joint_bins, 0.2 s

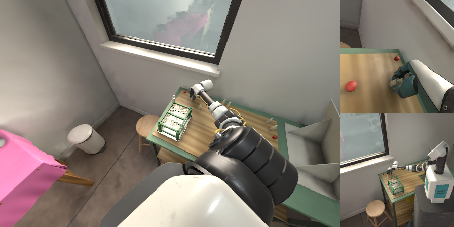R joints 13 47 65 41 -48 8, 452 -631 49, 0 0 -100, 91 -42 0, 12, tips 15 32 125, 25 57 126, 6 59 125, -10 40 63, -21 39 57. Torso joints 409. Base. Head -40 52. Camera 53 -55 705, 47 -40 -79, -64 -77 0

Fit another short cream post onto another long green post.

120 136 156 112 109 171 0 128 128 128 128 128 128 128 128 128 128 128 127 128 128 127 128 128 128 128 128 128
